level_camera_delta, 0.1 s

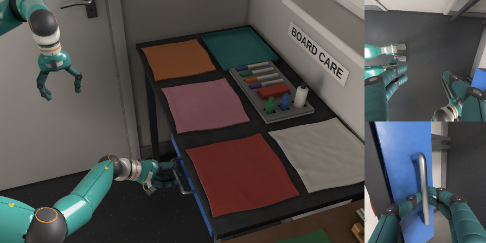R -23 904 722, 82 51 28, -49 86 -14, 8, tips 0 -13 146, 12 12 147, -12 12 147. L -384 692 892, -1 100 -1, 95 1 31, 72, tips 0 45 146, 12 -44 147, -12 -44 147. Base. Camera 1622, -1 68 73, 100 1 0

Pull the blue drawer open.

R500500500500500500492t500505500i500494500m500494500 L500500500500500500501t500500500i500500500m500500500 B500500500
